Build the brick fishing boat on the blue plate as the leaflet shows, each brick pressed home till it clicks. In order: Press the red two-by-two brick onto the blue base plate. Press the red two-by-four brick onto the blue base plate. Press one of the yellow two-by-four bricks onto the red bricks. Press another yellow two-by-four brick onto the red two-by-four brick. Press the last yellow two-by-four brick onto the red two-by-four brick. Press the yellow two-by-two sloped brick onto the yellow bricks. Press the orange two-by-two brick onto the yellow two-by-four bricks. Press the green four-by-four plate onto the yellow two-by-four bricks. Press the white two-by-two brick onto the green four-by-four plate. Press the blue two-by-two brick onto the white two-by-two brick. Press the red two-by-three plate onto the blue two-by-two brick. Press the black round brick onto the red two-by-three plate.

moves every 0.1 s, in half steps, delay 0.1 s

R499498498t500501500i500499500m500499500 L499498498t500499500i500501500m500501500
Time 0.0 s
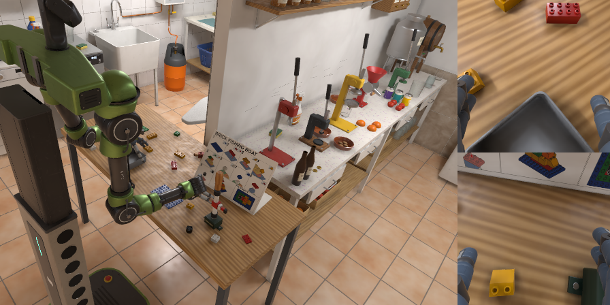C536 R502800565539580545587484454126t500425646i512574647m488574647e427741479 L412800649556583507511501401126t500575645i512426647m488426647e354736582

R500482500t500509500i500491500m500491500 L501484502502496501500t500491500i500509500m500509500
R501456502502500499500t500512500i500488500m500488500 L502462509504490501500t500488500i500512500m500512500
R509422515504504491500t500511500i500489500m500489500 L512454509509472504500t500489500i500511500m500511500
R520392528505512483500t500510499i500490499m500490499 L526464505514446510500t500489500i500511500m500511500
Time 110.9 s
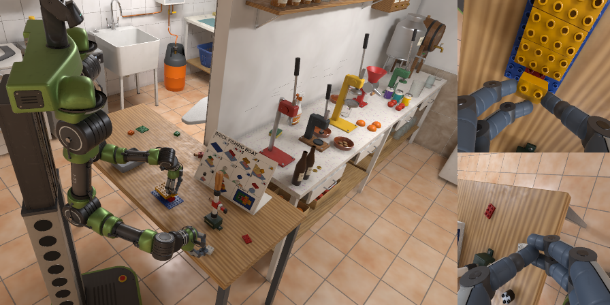C536 R509779467555580525470547417000t500496641i512502646m488502646e393739471 L467797569502599485546512588015t500516643i512475647m488493643e371741568

Rt500503499i500497499m500497499 L499508498
Rt500517492i500486493m500486493 L499518498
Rt500527483i500477486m500477486 L498526499
Rt500523486i500480488m500480488 L498528501
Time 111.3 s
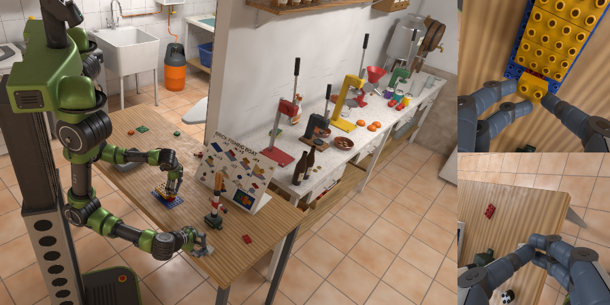C536 R509779467555580525470547417000t500495641i512502645m488502646e393739471 L467798569502599486546512588015t500516643i512475647m488493643e372741568

Rt500513492i500487493m500487493 L498526501502500501500
Rt500506497i500493497m500493497 L496520501
Rt500501500i500498499m500498499 L498514499
Rt500495502i500502501m500502501 L498516499
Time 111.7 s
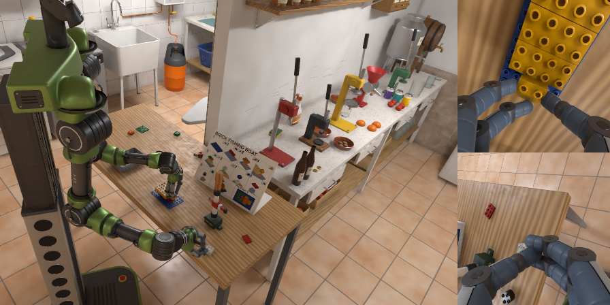C536 R509779467555580525470547417000t500500639i512499644m488499644e393739471 L467803569502599487546511588015t500516643i512475647m488493643e372741568

Rt500492503i500505502m500505502 L498518499t500485494i500530487m500499501
L498522501t500486495i500528488m500506497
Ri500504502 L498518501
L496518501
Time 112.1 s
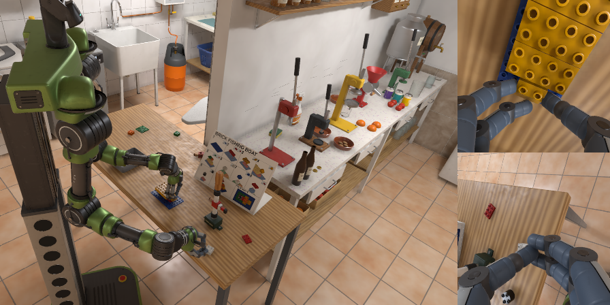C536 R509779467555580525470547417000t500495641i512503646m488503646e393739471 L467805569502599487546511588015t500516643i512475646m488492643e372741568

Rt500504499i500496499m500496499 Li500529488m500505498
Rt500517492i500486493m500486493 L496512501t500482492i500523494m500504499
Rt500527483i500477485m500478486 L495506503
Rt500523485i500480487m500480487 L496502501
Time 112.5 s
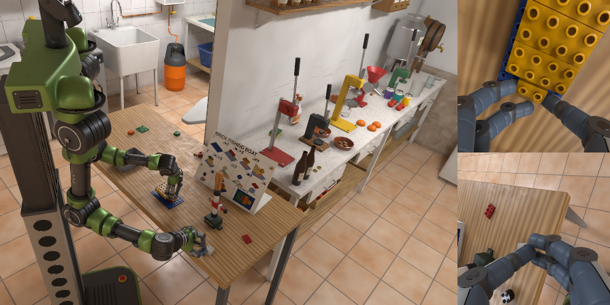C536 R508779467555580525470547417000t500495641i512502646m488502646e393739471 L467805568502599487546511588014t500516643i512475646m488494642e372741568

Rt500513492i500487493m500487493 L496500501
Rt500506497i500493497m500493497
Rt500501500i500498500m500498500 L494500500
Rt500495502i500502501m500502501
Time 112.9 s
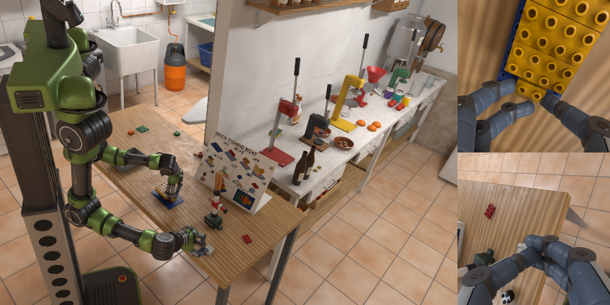C536 R509779467555580525470547417000t500500639i512499644m488499644e393740471 L467805569502599486546511588014t500515643i512474647m488495642e372741568

Rt500492503i500505502m500505502 Li500525492
hold
Rt500493503
Rt500495502 L498504499
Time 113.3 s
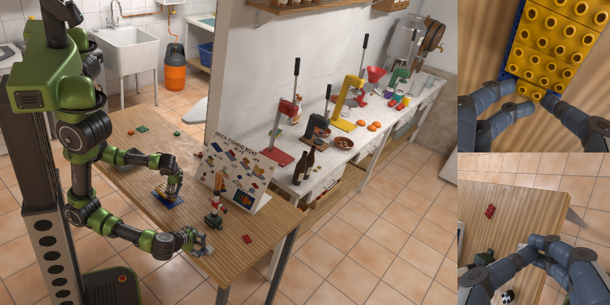C536 R509779467555580525470547417000t500495641i512503646m488503646e393739471 L467805569502599486546511588013t500515643i512474647m488495642e372741568

Rt500504499i500496499m500496499 L498512499
Rt500517491i500486493m500486493 L498520499
Rt500527483i500478486m500478486 L498528499
Rt500523485i500481488m500481488 L496532501
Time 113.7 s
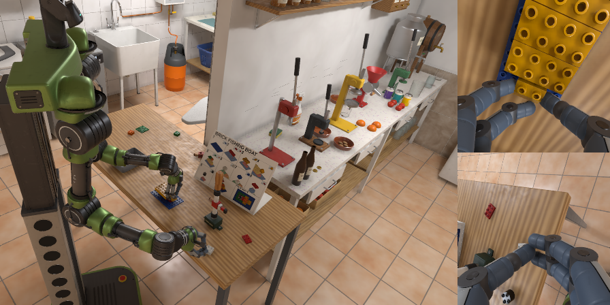C536 R509779467555580525470547417000t500495641i512502646m488502645e393739471 L467805569502599486546511588013t500515643i512474647m488495641e372741568

Rt500513492i500487493m500487493 L498524501500500500500
Rt500506497i500493497m500493497 L499502502
Rt500501500i500498499m500498499 L498488499
Rt500495503i500502502m500502502 L498482499
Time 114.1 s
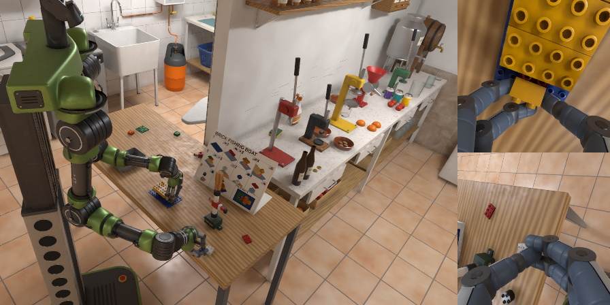C536 R509779467555580525470547417000t500499639i512499644m488499644e393739471 L467809569501599486546512588011t500513642i512473648m488497641e373741568

Rt500492504i500505503m500505503 L498478499
L498482499
hold
Rt500496501 L498494499
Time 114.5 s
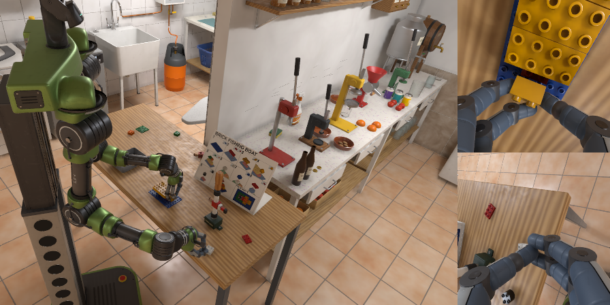C536 R509779467555580525470547417000t500495642i512503647m488503647e393739471 L467806569502599486545511588011t500513642i512472648m488497641e372741568

Rt500504498i500496498m500496498
Rt500517491i500486492m500486492
Rt500527483i500477486m500477486
Rt500522486i500481488m500481488 L498496499
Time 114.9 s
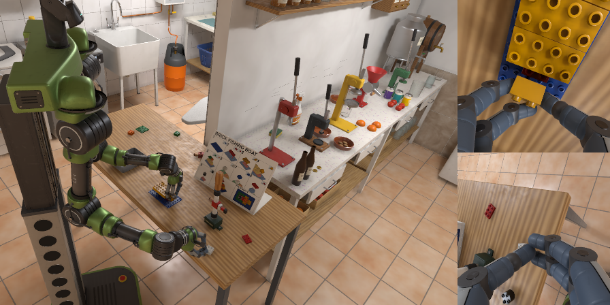C536 R509779467555580525470547417000t500495641i512502646m488502646e393739471 L467805569502599486546511588011t500513642i512472648m488497641e372741568

Rt500513493i500488493m500488493 L498484499
Rt500506497i500494497m500493497 L498470499t500486494
Rt500501500i500498499m500498499 L498460499
Rt500495503i500503502m500503502 L498456499
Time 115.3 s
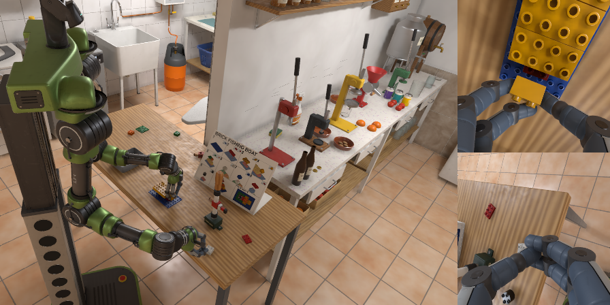C536 R509779467555580525470547417000t500499639i512499644m488499644e393739471 L467803569502599486546511588011t500513642i512472648m488497641e372741568

Rt500492503i500505502m500505502 L498456499
Ri500504502 L498458499
L498470501
hold
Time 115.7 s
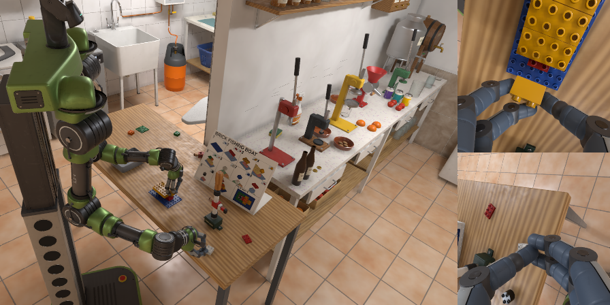C536 R509779467555580525470547417000t500496641i512502646m488502646e393739471 L467797569502599486546511588011t500513642i512472648m488497641e372741568

Rt500504499i500496498m500496498
Rt500517491i500486492m500486492
Rt500527483i500477486m500478486
Rt500523485i500480488m500481488
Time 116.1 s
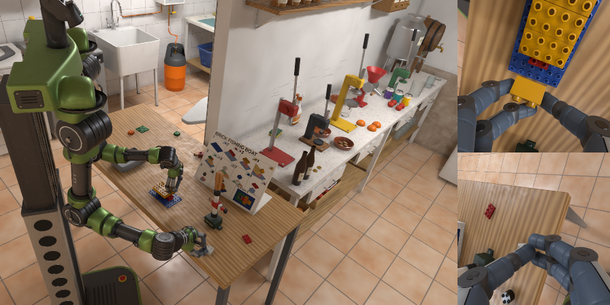C536 R509779467555580525470547417000t500495641i512502645m488502645e393739471 L467794569502599486546511588011t500513642i512472648m488497641e372741568

Rt500513492i500487493m500487493 L499498502497492495500
Rt500506497i500493497m500493497 L502494509494478484500
Rt500501500i500498499m500498500 L502490517488458474500
Rt500495503i500502502m500502502 L502486523482442464500i500528490
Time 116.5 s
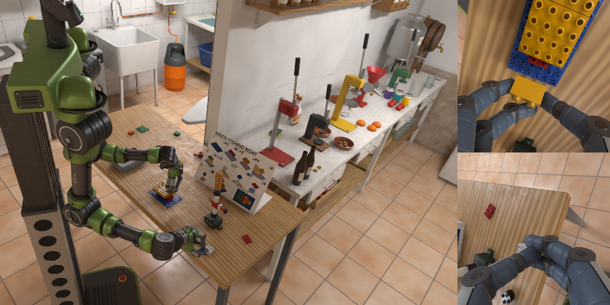C536 R509779467555580525470547417000t500499639i512499644m488500644e393739471 L467794569505599485542511590011t500513642i512472648m488497641e371741568

Rt500492503i500505502m500505502 L505482530477430461500
Rt500493503m500504502 L505482536475424460500
Ri500504501 L506484541474420464500
Ri500502501 L505486545475418469500
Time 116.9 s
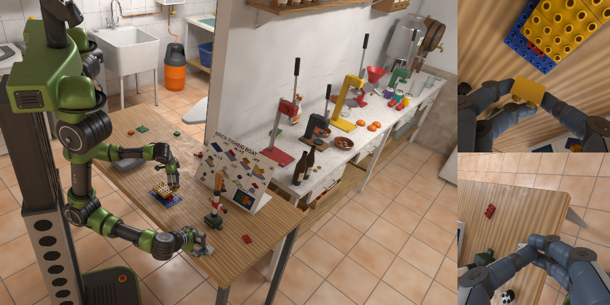C536 R509779467555580525470547417000t500494641i512503646m488503646e393739471 L469791574532593481509517598011t500513642i512473648m488497641e363741568

Rt500510495i500491496m500491496 L504492549476416473500
Rt500522486i500481489m500481489 L503494552476416475500
Rt500527482i500477486m500477486 L500500556477414477500
Rt500518489i500484490m500484490 L497504559478412480500
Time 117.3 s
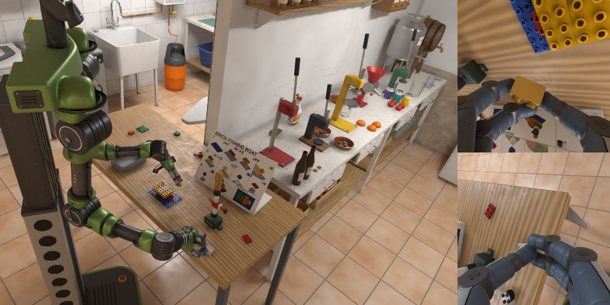C536 R509779467555580525470547417000t500495641i512502645m488502646e393739471 L470790581553584487472531591011t500513642i512473648m488497641e360740567

Rt500509495i500491495m500491495 L495508561480412482500
Rt500503499i500496498m500496498 L492510562479412484500
Rt500498502i500501501m500501501 L488512561481412485500
Rt500492504i500505503m500505503 L486512561484410483500
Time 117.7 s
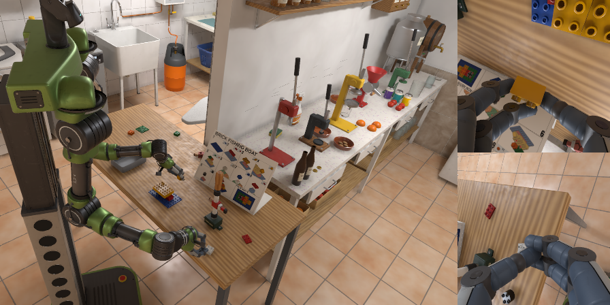C536 R509779467555580525470547417000t500499639i512499644m488499644e393739471 L471791592564576510434549557011t500513642i512473648m488497641e361741567

Rt500492503i500505502m500505502 L482512559484410483500
Ri500504502 L479514557484410483500
L478514554484412481500
Rt500503499i500497498m500497498 L476514552484412481500
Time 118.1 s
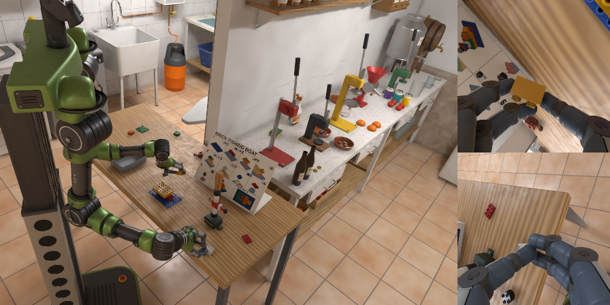C536 R509779467555580525470547417000t500493642i512504646m488504646e393739471 L468793603559572535420559512011t500513642i512473648m488497641e364741567

Rt500517492i500486492m500486493 L473514549484412483500
Rt500527484i500477486m500477487 L470516544484410483500
Rt500522486i500480489m500480489 L471516540483410485500
Rt500513492i500487493m500487493 L470518536481410485500
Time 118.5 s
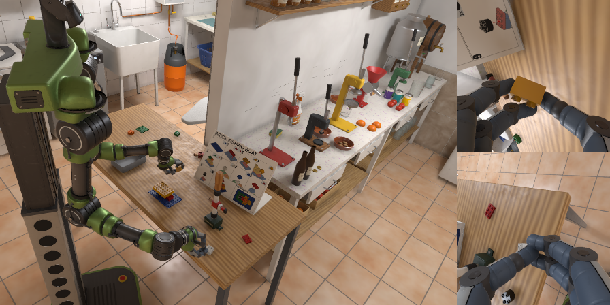C536 R509779467555580525470547417000t500499639i512500644m488500644e393739471 L464795612543571555433566467011t500513642i512473648m488497641e368741567

Rt500506496i500493496m500493496 L471516532479412486500
Rt500501499i500498499m500498499 L470516527478412488500
Rt500495502i500503501m500503501 L476512521482428491500
Rt500492504i500505503m500505503 L484506512487454495500
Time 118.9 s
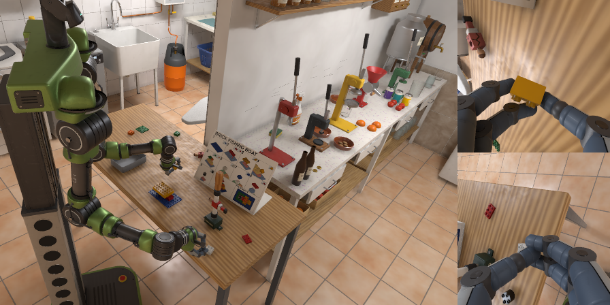C536 R509779467555580525470547417000t500498639i512500644m488500644e393739471 L459799618517576563465564432011t500513642i512473648m488497641e373741569

Rt500493503
Rm500504502
Rm500502500 Lt500487495m500499501
Rt500511495i500491495m500491495
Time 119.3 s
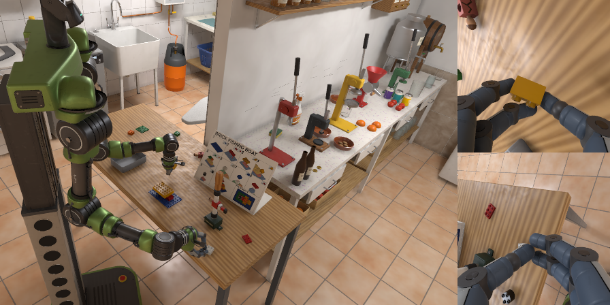C536 R509779467555580525470547417000t500492642i512504647m488504647e393739471 L457800620506579561481561423011t500513642i512473648m488497641e375741570

Rt500523487i500481489m500481489 L498500501500496500500
Rt500527483i500477486m500477486 L490504506493472496500t500485494i500529489m500502499
Rt500518489i500484491m500484491 L483508510483444494500
Rt500509495i500491495m500490495 L478508513475424493500
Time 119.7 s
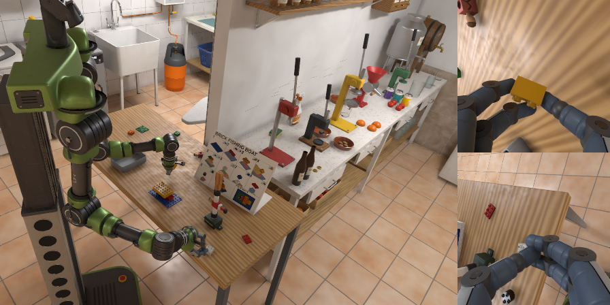C536 R509779467555580525470547417000t500500639i512499644m488499644e393739471 L456800620504580560485560421012t500514643i512473648m488497642e376741570

Rt500503498i500496498m500495498 L478508513472416495500
Rt500498501i500500501m500500501 L479506511470414496500
Rt500492503i500505502m500505502 L479506509468414498500
Rt500492503i500505502m500505502 L480504507466414497500
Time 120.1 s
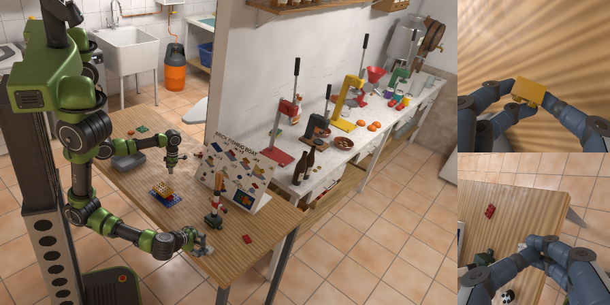C536 R509779467555580525470547417000t500498640i512500645m488500645e393739471 L452802622482588544525547416011t500514643i512473648m488498641e381740573

L480504507465414499500
L480502505465416501500
Rt500504499i500496499m500496499 L481502503464416503500
Rt500517492i500486493m500486493 L483502504464416503500
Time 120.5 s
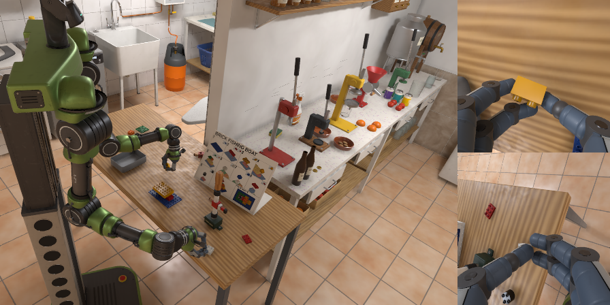C536 R509779467555580525470547417000t500491642i512505646m488504646e393739471 L449803622468594512565531431011t500514643i512473648m488498641e385739578

Rt500527483i500477486m500477486 L483502504462416504500
Rt500523486i500481488m500481488 L483504504462418504500
Rt500513492i500488493m500487493 L484504504462418504500t500484493m500500501
Rt500506497i500493497m500493497 L486504505459418506500
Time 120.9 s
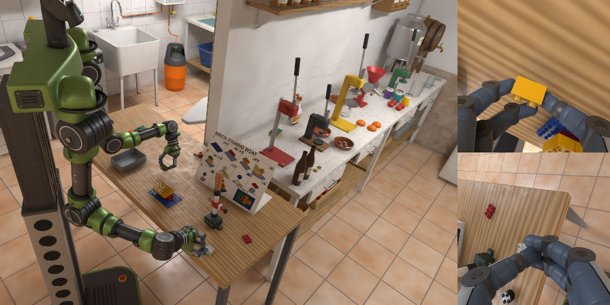C536 R509779467555580525470547417000t500500639i512499644m488499644e393739471 L446804622469592475591521464011t500514643i512473648m488498641e386739583

Rt500501500i500498499m500498499 L490504506457420505500
Rt500495502i500503501m500503501 L494506509457420505500
Rt500492503i500505502m500505502 L495508511457422505500
Ri500504502 L498512514460428504500
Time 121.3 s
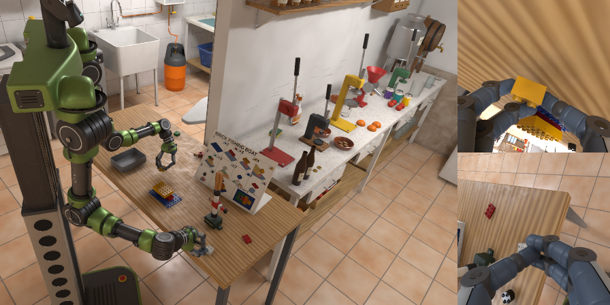C536 R509779467555580525470547417000t500498640i512501645m488501645e393739471 L445804622486580442598521505011t500514643i512473648m488497642e384738586

Rm500504502 L501518513463438501500
Rt500496502 L504530509473456499500
Rt500504499i500496498m500496498 L503540503484474498500
Rt500517492i500486493m500486493 L502532501
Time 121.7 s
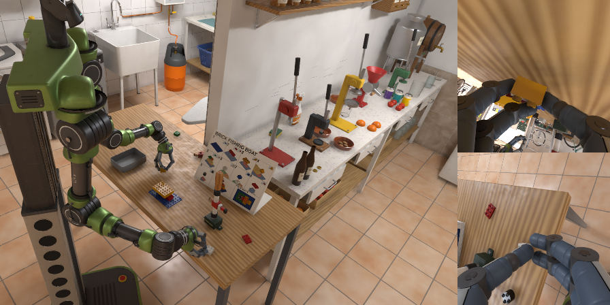C536 R509779467555580525470547417000t500491642i512504647m488505647e393739471 L446807624510565425589527536011t500514643i512473648m488497642e383738589

Rt500527483i500478486m500477486
Rt500523485i500481488m500480488
Rt500513492i500487493m500487493
Rt500506497i500493497m500493497 L499500498
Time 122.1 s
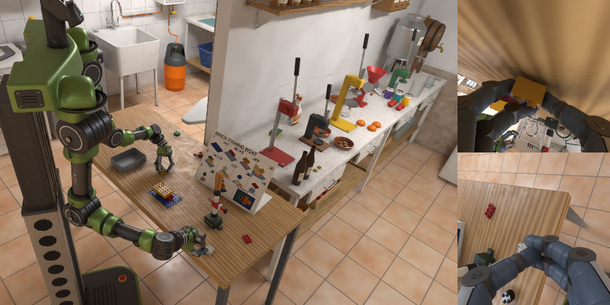C536 R509779467555580525470547417000t500500639i512499643m488499644e393739471 L446811624514563423588528539011t500514643i512473648m488497642e384737591

Rt500501500i500498500m500498499
Rt500495502i500502501m500502501
Rt500492503i500505502m500505502 Lt500492497i500515496
Lt500499500i500501500
Lt500501500i500499500m500498500
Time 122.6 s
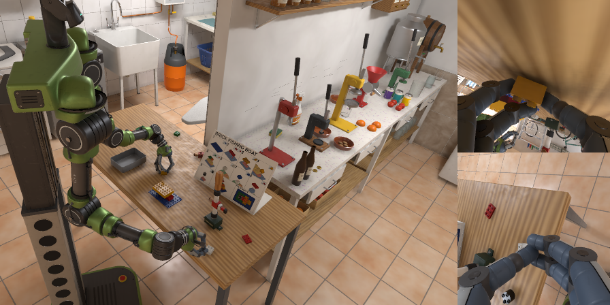C536 R509779467555580525470547417000t500496640i512502645m488502645e393739471 L447811624514563424588528539012t500514643i512472648m488497642e384737591

Ri500502501m500502501 Lt500503500i500498500m500497500
Rt500510495i500491496m500492496 L498482499502500499500t500504500i500497500m500495501
Rt500523488i500482490m500482490 L498454501505500497500t500509500i500494499m500485502
Rt500527483i500477486m500477486 L496438507518498486500t500516502i500489499m500475504
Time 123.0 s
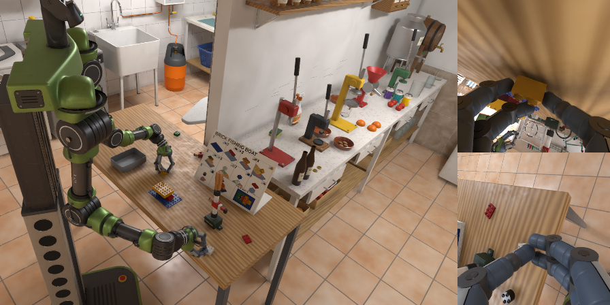C536 R509779467555580525470547417000t500495641i512502645m488502645e393739471 L446810624515563424588527539019t500518644i512469648m488494642e383737591

Rt500518489i500484490m500484490 L492438514538492466500t500515502i500494499m500477504
Rt500509495i500490495m500490495 L490448522556488453500i500499499m500484502
Rt500503498i500495498m500495498 L496452532568486445500i500504500m500492501
Rt500498501i500500501m500500501 L504448547576486447500t500502500i500504500m500496500
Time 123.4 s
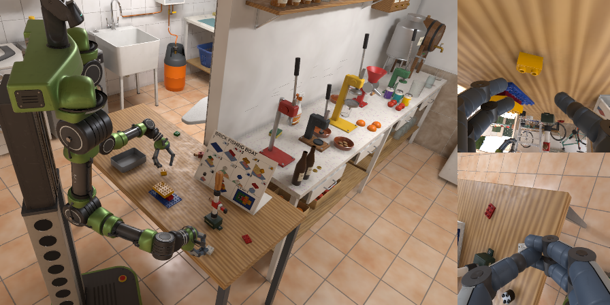C536 R509779467555580525470547417000t500499639i512499644m488499644e393739471 L446801628531574441589501546050t500533645i512463647m488470646e376740580

Rt500492503i500505502m500505502 L516440564580486453500m500497500
Rt500493503i500505502m500505502 L524434576580488461500t500501500
L525428585578490469500
L521432580568492476500
